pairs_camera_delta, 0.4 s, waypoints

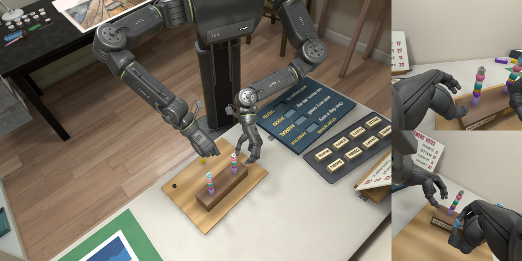R 62 72 947, 36 50 79, 56 56 -61, 2, tips 15 28 90, 16 48 92, 5 37 54, -8 34 49, -18 35 44. L 163 91 941, -37 87 32, -66 -49 57, 34, tips 12 -16 104, 20 -63 105, 5 -62 105, -8 -34 56, -18 -33 50. Base. Camera 906, -13 -62 -77

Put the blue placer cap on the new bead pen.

R: position x=+8 y=-1 z=-63 rotation rx=-2.1 ry=-9.2 rz=-11.6 grip=-2 thumb thumb_x=+1 thumb_y=+6 thumb_z=-2 index index_x=+1 index_y=-6 index_z=-3 middle middle_x=+0 middle_y=+1 middle_z=-1 ring ring_x=+0 ring_y=+1 ring_z=-1 little little_x=+0 little_y=+1 little_z=-1 | L: position x=+0 y=+0 z=+0 grip=-1 thumb thumb_x=+0 thumb_y=+0 thumb_z=+0 index index_x=+0 index_y=+0 index_z=+0 middle middle_x=+0 middle_y=+0 middle_z=+0 ring ring_x=+0 ring_y=+0 ring_z=+0 little little_x=+0 little_y=+0 little_z=+0 | base forward=+0 left=+0 turn_left=+0.0
